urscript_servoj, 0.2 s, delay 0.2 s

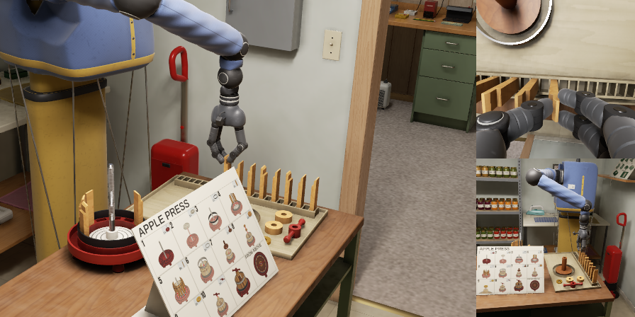R joints 95 14 -116 110 -64 -4 -11, 618 49 139, 0 0 -100, -97 -26 0, 3, tips 0 -13 176, 15 12 178, -15 12 178. Torso joints 849. Camera 1909 -1496 948, -58 72 -37, 77 64 5
servoj([1.6565, 0.2400, -2.0326, 1.9228, -1.1246, -0.0740, -0.1836])
rq_move(250)
set_thumb([0.000, -0.013, 0.176])
set_index([0.015, 0.012, 0.178])
set_middle([-0.015, 0.012, 0.178])
set_torso([0.849])

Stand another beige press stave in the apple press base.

servoj([1.7443, 0.3280, -2.0147, 1.9605, -1.1323, 0.0113, -0.2821])
rq_move(255)
set_thumb([0.000, -0.002, 0.171])
set_index([0.015, 0.002, 0.175])
set_middle([-0.015, 0.004, 0.174])
set_torso([0.846])
